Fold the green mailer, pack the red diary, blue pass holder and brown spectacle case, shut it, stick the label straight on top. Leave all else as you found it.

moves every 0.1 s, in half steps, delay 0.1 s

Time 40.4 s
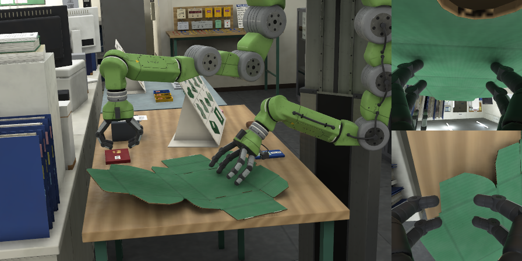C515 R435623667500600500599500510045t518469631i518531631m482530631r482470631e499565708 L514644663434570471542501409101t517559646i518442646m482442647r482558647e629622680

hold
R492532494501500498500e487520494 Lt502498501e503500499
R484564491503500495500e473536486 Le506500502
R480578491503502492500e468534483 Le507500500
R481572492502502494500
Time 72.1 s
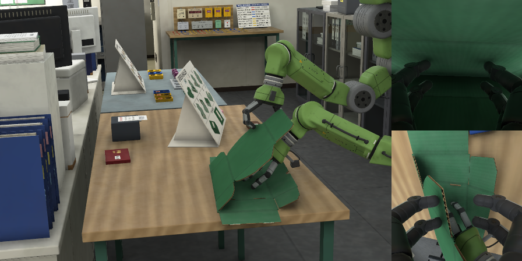C515 R544620688473595482596528503045t518470631i518530631m482530631r482470630e626600712 L531644653428569497505501400079t518548646i518452647m482452647r482548647e641621619

R422454500499500519500
R406454499502500518500
R402462498503502514500
R399470499503504509500
R396480499505506506500
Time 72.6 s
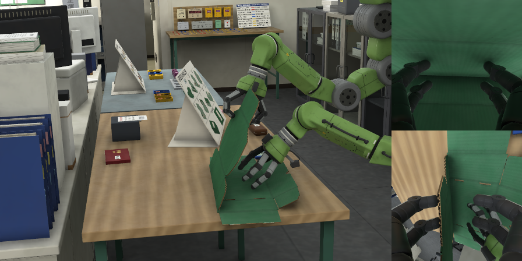C515 R525610687461591483592540503044t518470631i518530631m482530631r482470630e611596710 L531644653428569497505501400080t518548646i518452646m482452647r482548647e641621619

R393490500508510503500r500500501
R392498499509514497500
R390504497508518488500
R392506499506520485500
R396506504501520484500 Lt502497501
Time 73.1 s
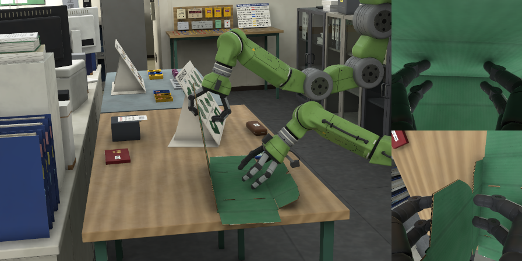C515 R499608687462592492592538498044t518470631i518530631m482530631r482469631e586584704 L531644653428569497505501400080t518548646i518452646m482452647r482548647e641621619

R408504514500516486500
R435502542500512493500
R466502567499506497500 L504526498498504492500
R495508581498502499500 L501502498499504480500
R517518582498498496500 L498480496500504468500t501498501
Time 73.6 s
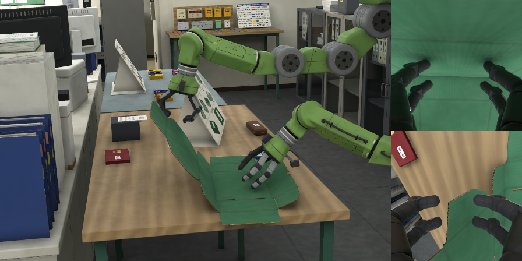C515 R477609695475597498596525485044t518470631i518530631m482530631r482470631e567567706 L531644653429570497504500400080t519547647i518452646m482452647r482548647e640621620

R538540558497492491500 L488478489501502467500
R551556532499488484500 L478484483501500467500t499502500
R560572515498484479500 L474494477501500467500t499502499
R563580507496482478500 L473498476501500467500t499502499
R565584504497482476500e517522507 L473502476502500465500e453482509
